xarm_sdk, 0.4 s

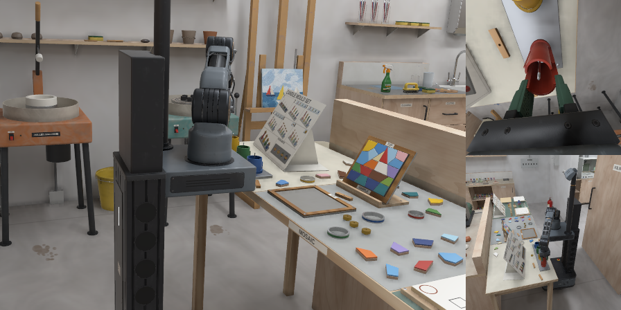R 288 535 975, -1 0 -100, -100 -5 1, 37. Base. Camera -440 -1468 1426, 35 90 -27, 93 -35 5
arm.set_servo_cartesian([288.1, 535.0, 975.4, 179.6, -0.2, -87.3])
arm.set_gripper_position(338)
base.move(0.0, 0.0, 0.0)

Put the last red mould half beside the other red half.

arm.set_servo_cartesian([288.6, 534.0, 971.4, 179.6, -0.2, -87.3])
arm.set_gripper_position(239)
base.move(0.1, 0.0, 0.0)
